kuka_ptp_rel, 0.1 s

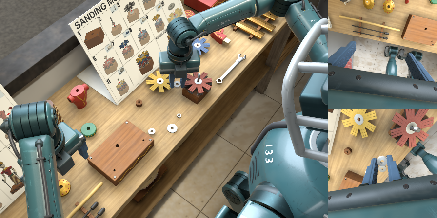R joints 103 30 -101 97 -80 84 -70, 466 -105 114, 0 0 -100, -71 -71 0, 21. L joints 111 60 -86 95 103 -111 38, 442 332 253, 0 0 -100, 0 -100 0, 110. Torso joints 255. Base. Camera 93 438 952, 34 -44 -83, -77 -63 2

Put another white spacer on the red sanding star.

R: PTP_REL {A1 0.42, A2 3.67, A3 0.01, A4 2.36, A5 -0.21, A6 0.58, A7 -1.23}
R: GRIP(12.9)
L: PTP_REL {A1 -0.02, A2 0.02, A3 -0.01, A4 -0.03, A5 -0.01, A6 0.01, A7 -0.05}
